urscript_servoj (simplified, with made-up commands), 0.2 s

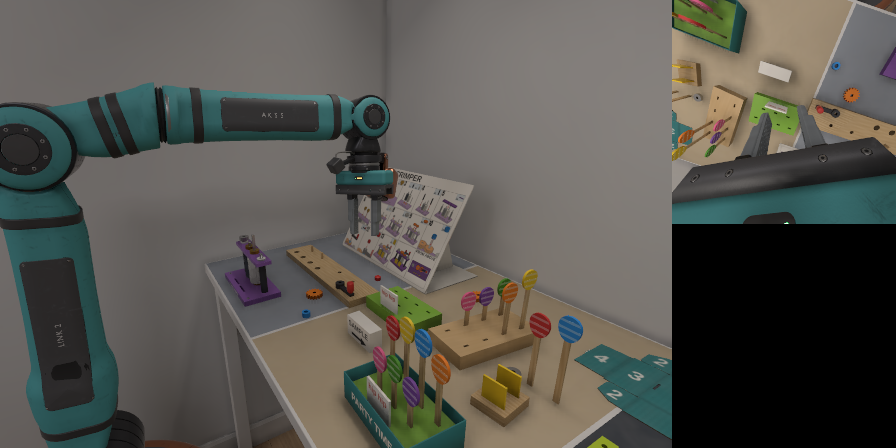R joints 24 -2 96 -8 91 -35, 556 -260 1023, -13 -9 -99, -19 98 -7, 37. Base. Camera -48 -721 1281, 71 63 -31, 66 -75 -4
servoj([0.4276, -0.0370, 1.6719, -0.1404, 1.5848, -0.6099])
rq_move(168)
set_base([0.000, 0.000, 0.0000])

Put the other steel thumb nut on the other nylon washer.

servoj([0.4931, -0.0101, 1.6460, -0.1894, 1.5276, -0.9382])
set_base([0.000, 0.000, 0.0001])
